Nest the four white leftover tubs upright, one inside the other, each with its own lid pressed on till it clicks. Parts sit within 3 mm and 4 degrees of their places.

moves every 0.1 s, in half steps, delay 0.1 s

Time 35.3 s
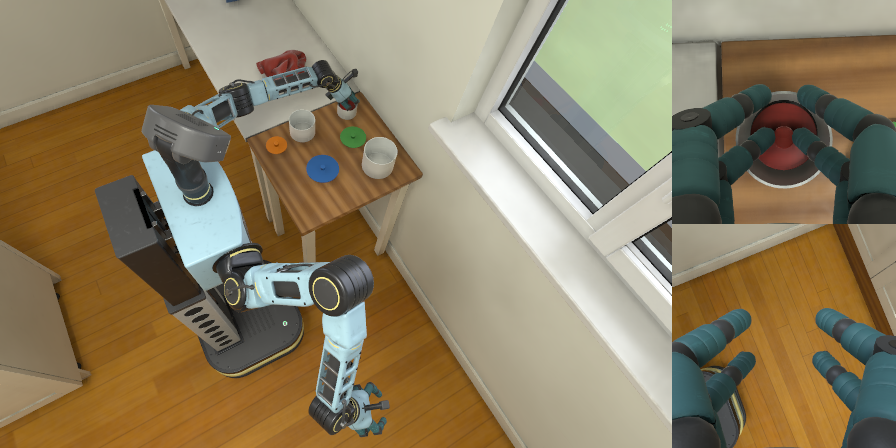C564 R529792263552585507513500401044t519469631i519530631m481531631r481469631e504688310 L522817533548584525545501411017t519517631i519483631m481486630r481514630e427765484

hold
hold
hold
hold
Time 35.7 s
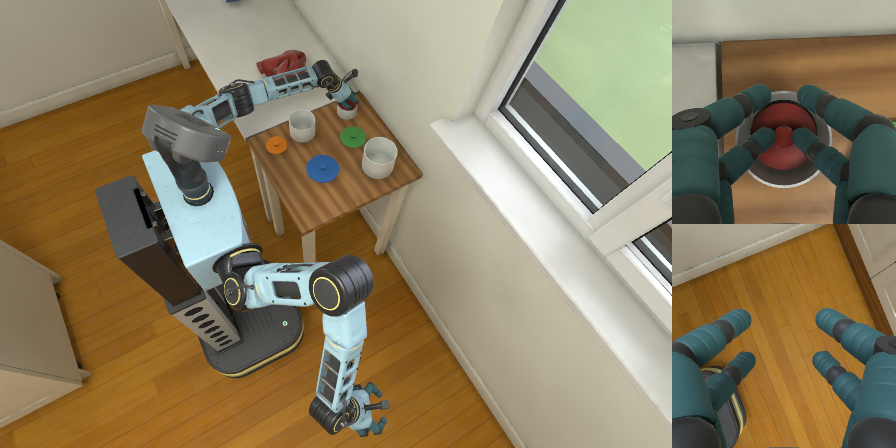C564 R530792263552585507513500401044t519469631i519530631m481531631r481469631e504688310 L522817533548584525545501411017t519517631i519483631m481486630r481514630e427765484

hold
Lm500505498r500495498
L499498498m500500499r500500499
Lt500502500i500498500m500498500r500502500
Lt500505500i500495500m500496500r500504500
Lm500496500r500504500
hold
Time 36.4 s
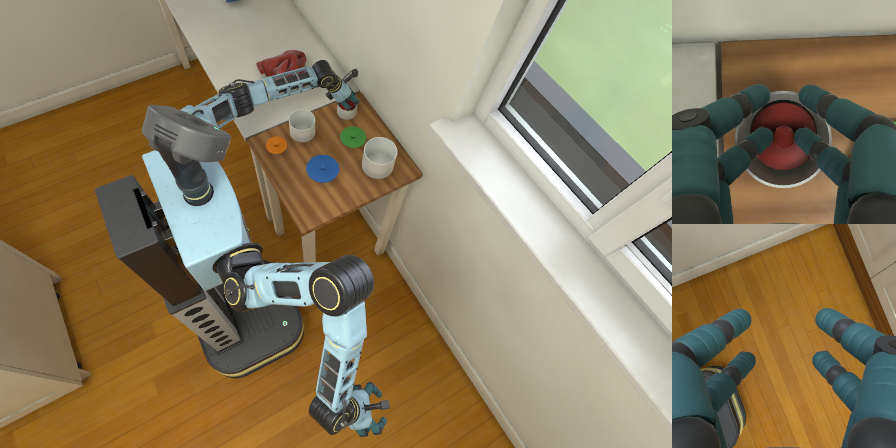C564 R530792263552585507513500401044t519469631i519530631m481531631r481469631e504688310 L522817533548584525545501411021t519519631i519482631m481483630r481517630e427765484

L497498499m500497500r500503500
Lr500503501
L497490499m500498501
L497476499
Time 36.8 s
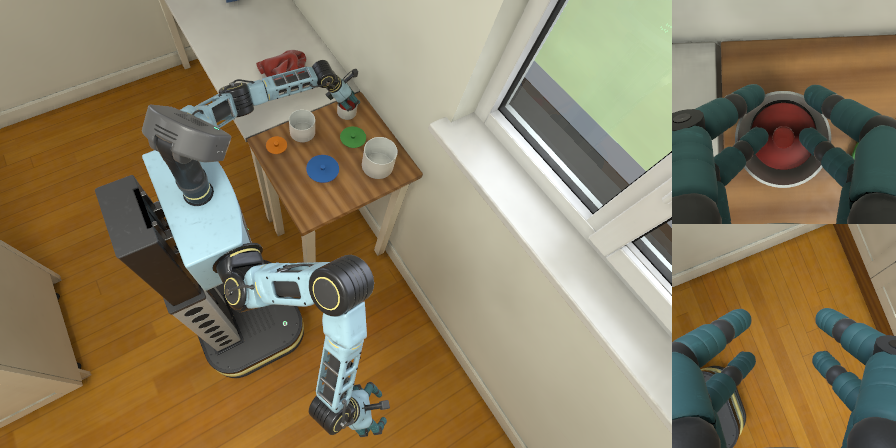C564 R530792263552585507513500401044t519469631i519530631m481531631r481469631e504688310 L522817533548584525545501411027t519522631i519478631m481479630r481521631e427765484

L495454498
L490432494
L474430485500506500500
L449446468498512501500
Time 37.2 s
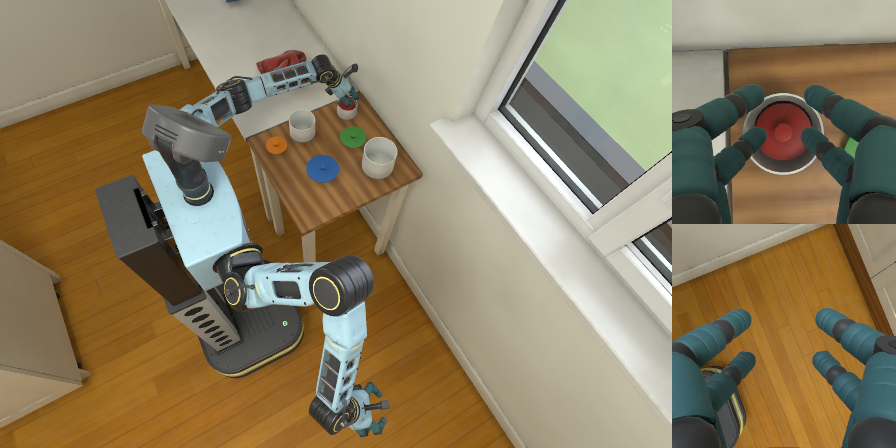C564 R530792263552585507513500401044t519469631i519530631m481531631r481469631e504688310 L521809532549584525545501411027t519522631i519478631m481478631r481522631e425764486

L423470450498518501500
L403486438498524501500
L392496431498526501500
L386500427498528501500
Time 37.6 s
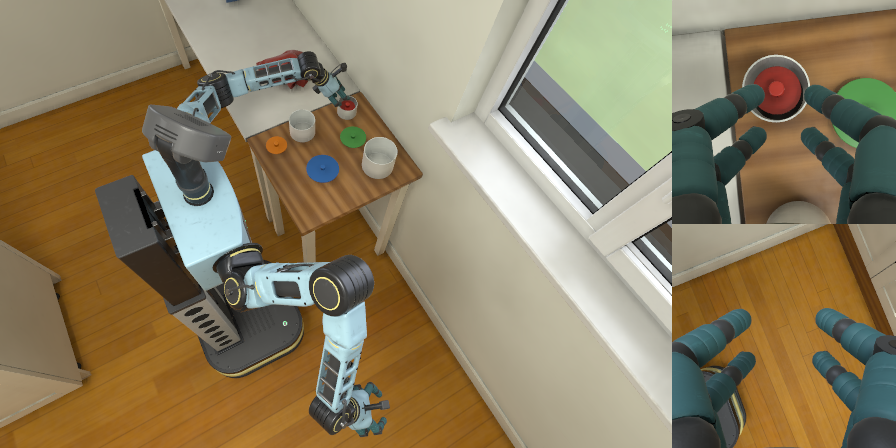C564 R530792263552585507513500401044t519469631i519530631m481531631r481469631e504688310 L509803525551584520536501407027t519522631i519478631m481478631r481522631e410762490

L386502423496528502500
L386502423497530504500
L385502421497530504500
L386500423497530504500
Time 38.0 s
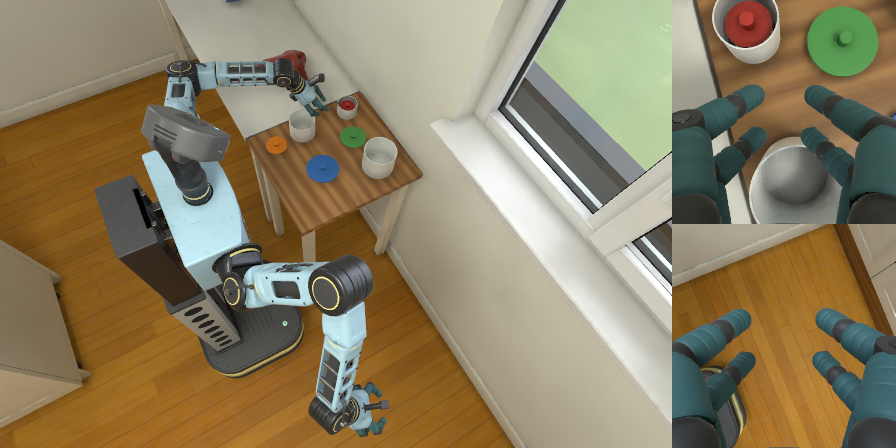C564 R529792263552585507513500401044t519469631i519530631m481531631r481469631e504688310 L490803512553584513521501402027t519522631i519478631m481478631r481522631e388754493

L386500423497530504500
L386500423496528505500
L387500425496528502500
L391500429496526502500
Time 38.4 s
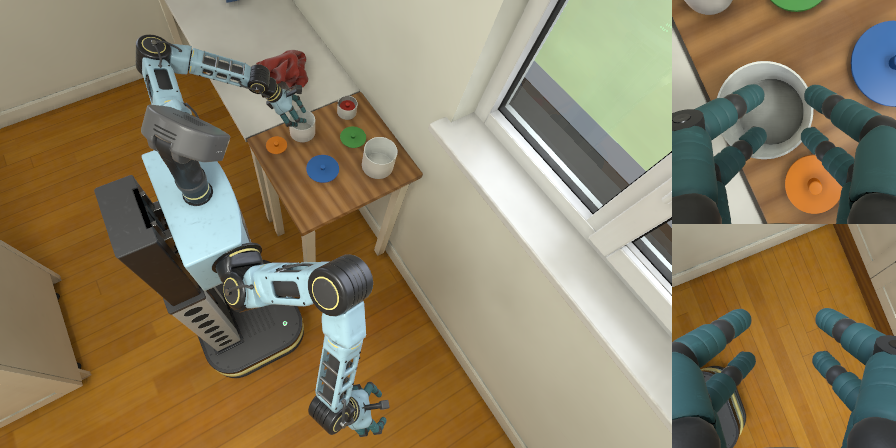C564 R529792263552585507513500401044t519469631i519530631m481531631r481469631e504688310 L472803499553585504505501400027t519522631i519478631m481478631r481522631e373730490

L410506442496522502500
L434518458498516501500
L462540475498510501500
L480570488
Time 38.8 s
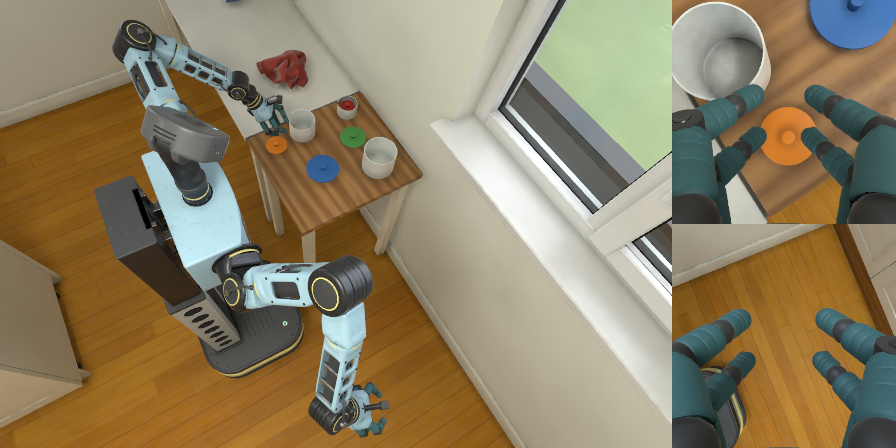C564 R529792263552585507513500401044t519469631i519530631m481531631r481469631e504688310 L458805490553585497493501400027t519522631i519478631m481478631r481522631e368712483

L491580496
L496574497
L497550499
hold
